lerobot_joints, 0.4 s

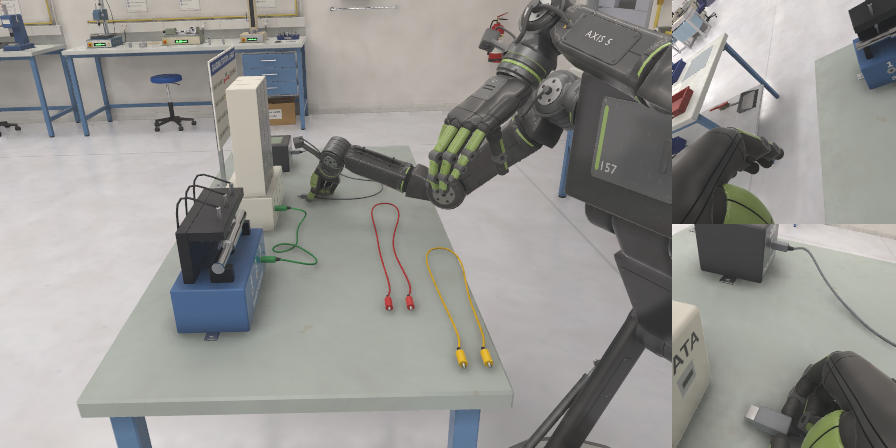R joints 27 35 38 62 -23 -73 85, 394 -764 877, 38 -22 -90, -54 -84 -2, 5, tips 18 31 107, 18 59 108, 6 44 74, -10 40 66, -22 39 60. L joints 109 17 -76 108 76 -103 88, 427 -11 1188, 0 0 -100, -100 0 0, 96, tips 15 12 123, 21 -106 124, 4 -106 125, -13 -107 122, -28 -104 102. Torso joints 455. Base. Camera 885 579 1446, -36 -84 -41, -91 40 -3
{"right_j1.pos": 27.2, "right_j2.pos": 34.6, "right_j3.pos": 38.1, "right_j4.pos": 62.2, "right_j5.pos": -23.0, "right_j6.pos": -73.0, "right_j7.pos": 84.9, "right_grip.pos": 6, "right_thumb_x.pos": 17.7, "right_thumb_y.pos": 31.1, "right_thumb_z.pos": 106.9, "right_index_x.pos": 18.2, "right_index_y.pos": 59.5, "right_index_z.pos": 107.8, "right_middle_x.pos": 6.2, "right_middle_y.pos": 43.5, "right_middle_z.pos": 74.2, "right_ring_x.pos": -10.1, "right_ring_y.pos": 40.3, "right_ring_z.pos": 65.9, "right_little_x.pos": -21.6, "right_little_y.pos": 38.6, "right_little_z.pos": 59.7, "left_j1.pos": 108.7, "left_j2.pos": 16.6, "left_j3.pos": -76.3, "left_j4.pos": 107.9, "left_j5.pos": 75.5, "left_j6.pos": -103.0, "left_j7.pos": 87.6, "left_grip.pos": 100, "left_thumb_x.pos": 15.0, "left_thumb_y.pos": 12.0, "left_thumb_z.pos": 123.1, "left_index_x.pos": 21.1, "left_index_y.pos": -105.6, "left_index_z.pos": 124.2, "left_middle_x.pos": 4.0, "left_middle_y.pos": -106.2, "left_middle_z.pos": 125.3, "left_ring_x.pos": -12.6, "left_ring_y.pos": -106.9, "left_ring_z.pos": 121.5, "left_little_x.pos": -28.1, "left_little_y.pos": -104.4, "left_little_z.pos": 102.2, "t1.pos": 454.9, "forward.pos": 0.0, "left.pos": 0.0, "turn_left.pos": 0.0}

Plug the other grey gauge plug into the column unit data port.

{"right_j1.pos": 27.2, "right_j2.pos": 34.5, "right_j3.pos": 38.1, "right_j4.pos": 62.3, "right_j5.pos": -22.9, "right_j6.pos": -73.1, "right_j7.pos": 84.8, "right_grip.pos": 0, "right_thumb_x.pos": 18.2, "right_thumb_y.pos": 36.7, "right_thumb_z.pos": 103.3, "right_index_x.pos": 19.2, "right_index_y.pos": 54.7, "right_index_z.pos": 104.2, "right_middle_x.pos": 6.2, "right_middle_y.pos": 43.5, "right_middle_z.pos": 71.2, "right_ring_x.pos": -10.0, "right_ring_y.pos": 40.3, "right_ring_z.pos": 62.9, "right_little_x.pos": -20.5, "right_little_y.pos": 38.8, "right_little_z.pos": 56.6, "left_j1.pos": 108.7, "left_j2.pos": 16.6, "left_j3.pos": -76.3, "left_j4.pos": 108.0, "left_j5.pos": 75.6, "left_j6.pos": -103.0, "left_j7.pos": 87.7, "left_grip.pos": 100, "left_thumb_x.pos": 15.0, "left_thumb_y.pos": 11.9, "left_thumb_z.pos": 123.1, "left_index_x.pos": 21.1, "left_index_y.pos": -105.6, "left_index_z.pos": 124.2, "left_middle_x.pos": 4.0, "left_middle_y.pos": -106.2, "left_middle_z.pos": 125.3, "left_ring_x.pos": -12.6, "left_ring_y.pos": -106.9, "left_ring_z.pos": 121.5, "left_little_x.pos": -28.2, "left_little_y.pos": -104.3, "left_little_z.pos": 102.2, "t1.pos": 454.9, "forward.pos": 0.0, "left.pos": 0.1, "turn_left.pos": 0.0}
